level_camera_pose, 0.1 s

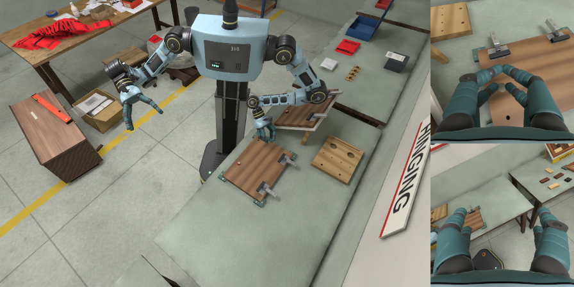R -292 653 592, 49 51 -70, -87 22 -45, 112, tips 19 -66 131, 19 66 131, -19 66 131, -19 -66 131. L 268 978 721, 43 64 -63, -83 1 -56, 0, tips 19 7 130, 19 -6 130, -19 -14 131, -19 13 131. Base. Camera 1067, -2 81 58, 100 3 0
R427663398549551430413522455112t500500500i500500500m500500500r500500500 L567745430543564437417501444000t500500500i500500500m500500500r500500500 B500500500

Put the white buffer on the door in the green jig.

L558747438535564432411501455000t500499500i500502500m500505498r500495499
